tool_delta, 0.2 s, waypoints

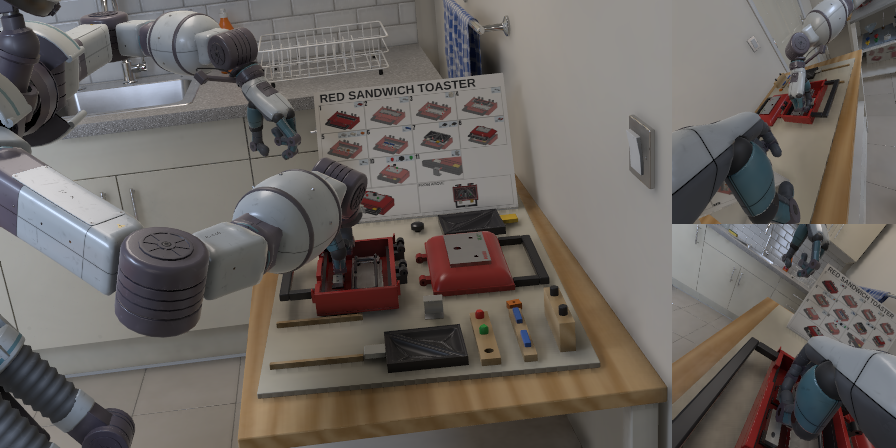R -73 722 1673, 1 99 11, 4 -11 99, 0, tips 24 49 134, 28 66 136, 9 55 92. L -192 575 1957, 0 100 0, -74 0 68, 28, tips 24 -25 134, 24 -92 136, 9 -54 92. Base. Camera 754, -4 35 93, 99 11 0

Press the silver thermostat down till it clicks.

R500499506500500500501t501502498i501496498m500500497 L500500499500500500501t500500500i500500500m500500500 B500500500
